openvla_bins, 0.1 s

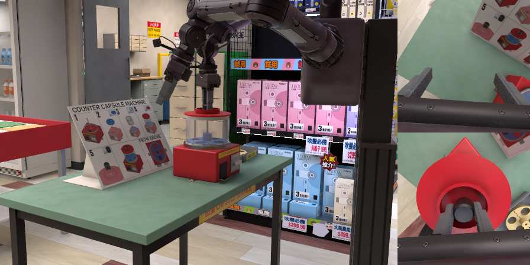R 32 -93 1610, 0 99 16, -35 -15 93, 33. L -107 -103 1348, -42 89 19, 10 -16 98, 106. Base. Camera 420, 1 -99 -16

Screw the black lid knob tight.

128 128 128 127 170 135 57 128 128 128 128 128 128 245 128 128 128
